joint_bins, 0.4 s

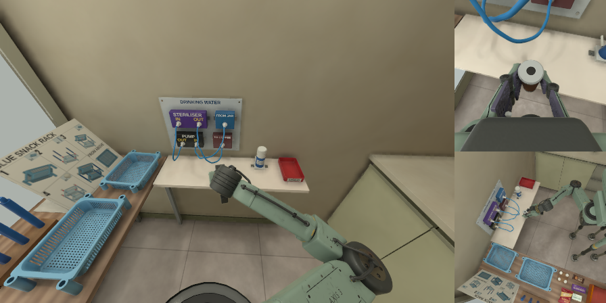R joints 88 71 -83 141 45 -81 52, 693 -116 77, 73 -7 -68, -9 -100 0, 34. Torso joints 530. Base. Head -16 38. Camera 239 -24 569, 76 -22 -62, -28 -96 0

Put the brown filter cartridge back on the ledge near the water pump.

95 131 127 116 116 118 147 59 128 128 128 128 128 128
